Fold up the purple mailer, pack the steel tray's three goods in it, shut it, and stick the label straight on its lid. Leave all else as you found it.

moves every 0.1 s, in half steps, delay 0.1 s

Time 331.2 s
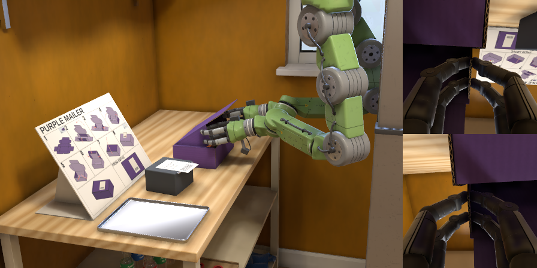C517 R515629711410524535463497407000t518493646i518506646m482506646r482494646e648607686 L497628661409525532467503406000t518507645i518494645m482494646r482506645e592611574

Rt500499500i500501500m500501500r500499500 L504502499t500501500i500499500m500499500r500501500
R503498497t500499500i500502500m500501500r500499500 Lt500501500i500499500m500499500r500501500
R505496496i500502499m500502499r500499499 L505502496t500501499i500498499m500499499r500501499
R509496495t500499499i500503499m500502499r500498499 L509498495t500502499m500498499r500502499
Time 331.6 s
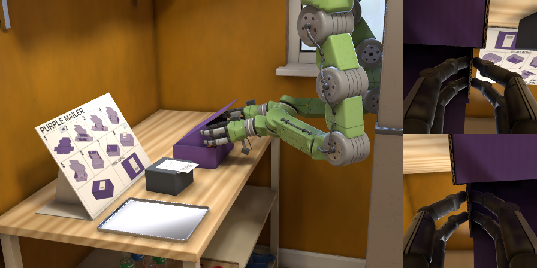C517 R516628711410524535463497407002t518489647i518507646m482508646r482491647e649607686 L497628661409525532467503406001t518510646i518493646m482491646r482509646e592611573

R517496493t500492499i500510500m500509500r500491499 L517494493t500509500i500490501m500490500r500510500
R526494489t500488500i500512501m500510501r500488500 L526492491t500512500i500489501m500489500r500510500
R536490486t500491500m500509501r500491501 L534490487t500508501m500492501r500508501
R538490486t500497501r500496501 L536490486t500502500i500495500
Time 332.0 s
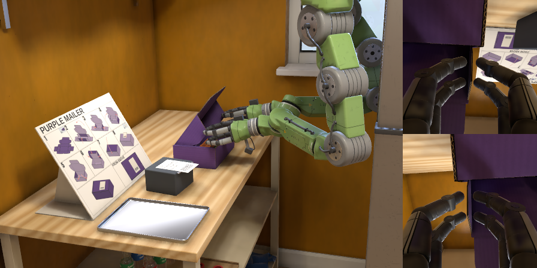C517 R519627710410524535463497407017t518482646i518515646m482515646r482484646e652606687 L501627660409525532467503406017t518518646i518485646m482484646r482516646e592610570

R525492491t500501500 L525494491
Lm500499500
Rt500501500 Lr500501500
hold
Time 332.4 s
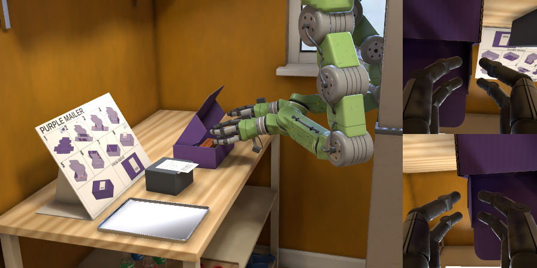C517 R524626708410524535463497407025t518479646i518520647m482520647r482480647e657603690 L506626658409525532467503406024t518521646i518480646m482480647r482519647e591608566

hold
hold
R501500498
R501502498 L500500500
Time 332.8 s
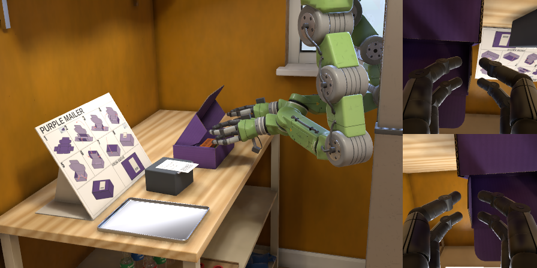C517 R524626708410524535463497407024t518480647i518520647m482520647r482480647e657603690 L506626658409525532467503406024t518521646i518480646m482480647r482520647e591608566

hold
hold
hold
R505498519496500487500t500495500i500506500m500506500r500495500e501488473 L506488500482502503500t500502500i500497500m500497500r500503500
